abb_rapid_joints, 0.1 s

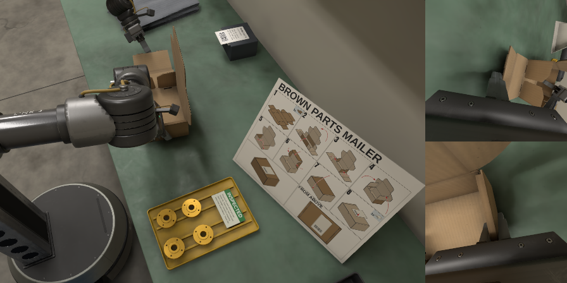R joints 88 14 -119 99 -59 -26 4, 542 -123 23, 33 0 -94, -17 -98 -6, 9. L joints 77 46 -109 83 -25 16 -52, 601 241 35, 24 -62 -75, -13 -78 61, 0. Torso joints 816. Base. Camera 435 -743 899, 22 51 -83, 92 -39 0
T_ROB_R: MoveAbsJ [87.8,14.1,-118.8,99.3,-59.0,-26.0,3.6], vmax, fine, tool0;
T_ROB_R: g_MoveTo 9.1;
T_ROB_L: MoveAbsJ [77.0,45.8,-108.7,83.1,-24.9,15.8,-51.8], vmax, fine, tool0;
T_ROB_L: g_MoveTo 0.0;
Set_torso [815.6];
Set_base [0.0,0.0,0.0];

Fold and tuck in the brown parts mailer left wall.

T_ROB_R: MoveAbsJ [87.7,10.8,-119.3,97.2,-61.6,-26.0,5.5], vmax, fine, tool0;
T_ROB_R: g_MoveTo 0.0;
T_ROB_L: MoveAbsJ [79.8,45.0,-109.0,88.7,-25.4,11.8,-47.6], vmax, fine, tool0;
Set_torso [817.1];
